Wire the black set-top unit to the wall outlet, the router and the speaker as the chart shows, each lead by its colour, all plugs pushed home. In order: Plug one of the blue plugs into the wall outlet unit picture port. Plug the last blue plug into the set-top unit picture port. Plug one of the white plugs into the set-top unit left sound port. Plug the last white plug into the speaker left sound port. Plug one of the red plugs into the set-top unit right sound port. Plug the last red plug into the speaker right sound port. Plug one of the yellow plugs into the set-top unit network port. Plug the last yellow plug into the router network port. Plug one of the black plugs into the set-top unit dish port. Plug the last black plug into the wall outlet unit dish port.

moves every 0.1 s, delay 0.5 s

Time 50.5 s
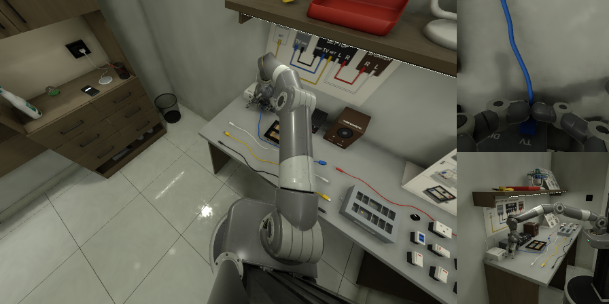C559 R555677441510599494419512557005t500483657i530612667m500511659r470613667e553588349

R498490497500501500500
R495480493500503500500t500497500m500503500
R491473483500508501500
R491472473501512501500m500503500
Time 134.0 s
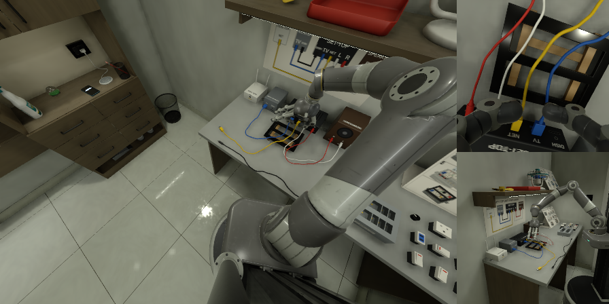C559 R590660391498600503406497533022t500476658i530625657m500521660r470624657e585541302

B500500501
B500500506
B500500515
B500500525
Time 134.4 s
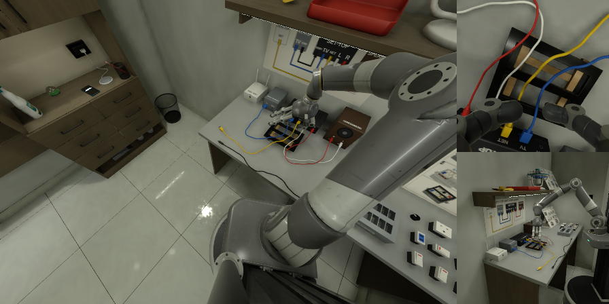C559 R587658387497600501404497527022t500476658i530625657m500521660r470624657e584540300

R499500500 B500500535
R499500500 B500500544
B500500553
R499500500 B500500560
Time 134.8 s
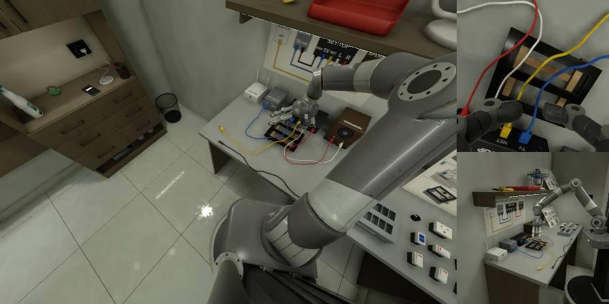C559 R587658387497600501404497527022t500476658i530625657m500521660r470624657e583540301

R499500500500499499500 B500500567
B500500572
R499499500500500500500 B500500575
B500500577
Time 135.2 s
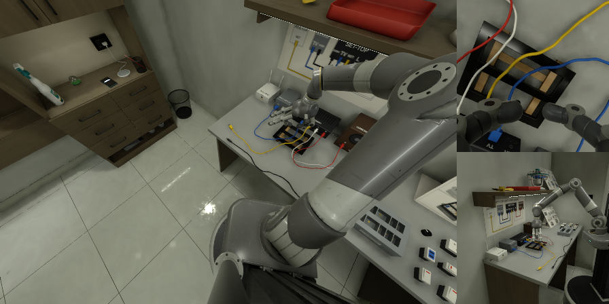C559 R587658387497600501404497527022t500476658i530625657m500521660r470624657e582540301

R500500500 B500500577
B500500577
B500500575
B500500571
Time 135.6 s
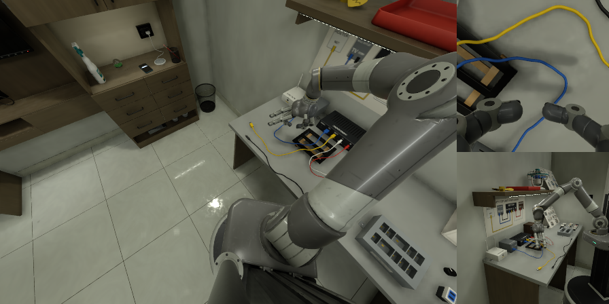C559 R587658387497600501404497527022t500476658i530625657m500521660r470624657e583540300

B500500566
B500500561
B500500553
R501500500 B500500545
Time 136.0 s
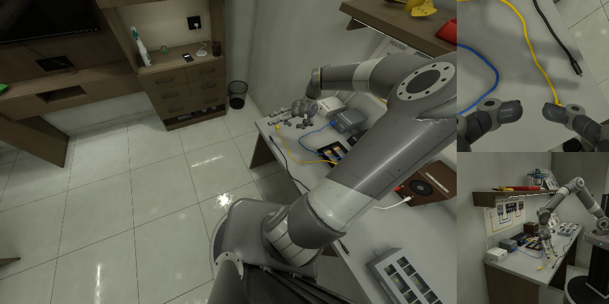C559 R587658387497600501404497527022t500476658i530625657m500521660r470624657e583540301

B500500536
B500500526
R501500499 B500500515
R502500499 B501500504
